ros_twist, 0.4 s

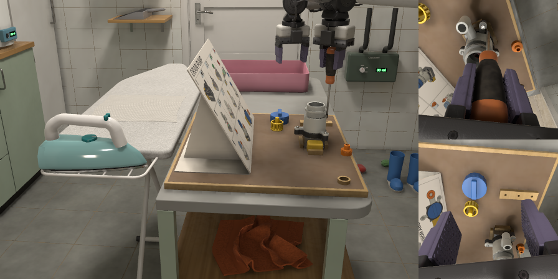R 560 -260 218, 0 0 -100, -52 -85 0, 70. L 349 -179 248, 0 0 -100, -99 -16 0, 29. Base. Camera -378 854 523, 72 -59 -38, -64 -77 -1

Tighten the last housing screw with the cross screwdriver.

right_twist: {linear: {x: 0.000, y: 0.000, z: 0.000}, angular: {x: 0.00, y: 0.00, z: 0.00}}
right_gripper: {position: 0.070}
left_twist: {linear: {x: 0.029, y: 0.004, z: -0.005}, angular: {x: -0.01, y: -0.01, z: 2.18}}
left_gripper: {position: 0.000}
cmd_vel: {linear: {x: 0.000, y: 0.000}, angular: {z: 0.000}}
